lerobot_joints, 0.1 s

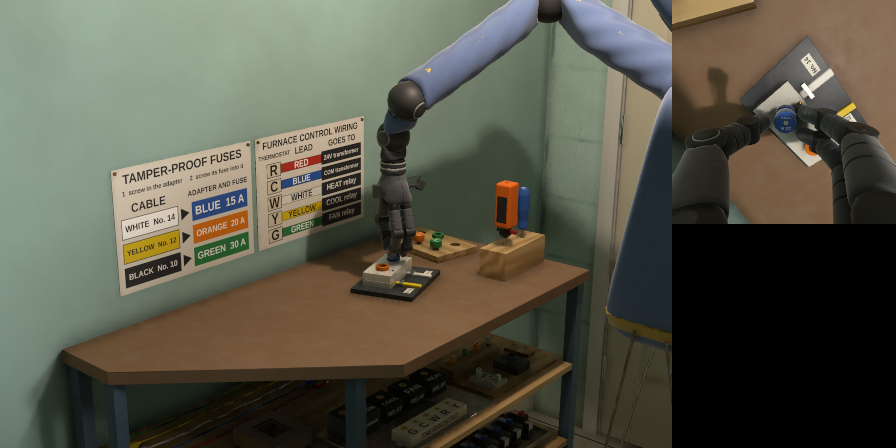R joints 119 5 -127 97 -53 25 25, 760 83 82, 0 0 -100, -91 42 0, 34, tips 0 -29 177, 15 27 178, -15 27 178. Torso joints 637. Camera -669 1781 808, 66 -69 -29, -73 -69 -1
{"j1.pos": 119.5, "j2.pos": 5.3, "j3.pos": -127.1, "j4.pos": 96.7, "j5.pos": -53.0, "j6.pos": 25.1, "j7.pos": 24.9, "grip.pos": 22, "thumb_x.pos": 0.0, "thumb_y.pos": -29.0, "thumb_z.pos": 176.6, "index_x.pos": 15.2, "index_y.pos": 27.4, "index_z.pos": 178.3, "middle_x.pos": -15.2, "middle_y.pos": 26.9, "middle_z.pos": 178.4, "t1.pos": 637.0}

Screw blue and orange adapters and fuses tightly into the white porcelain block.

{"j1.pos": 121.9, "j2.pos": 3.3, "j3.pos": -131.1, "j4.pos": 97.0, "j5.pos": -47.9, "j6.pos": 27.0, "j7.pos": 0.5, "grip.pos": 22, "thumb_x.pos": 0.0, "thumb_y.pos": -29.3, "thumb_z.pos": 176.5, "index_x.pos": 15.2, "index_y.pos": 27.5, "index_z.pos": 178.3, "middle_x.pos": -15.2, "middle_y.pos": 27.0, "middle_z.pos": 178.3, "t1.pos": 638.9}
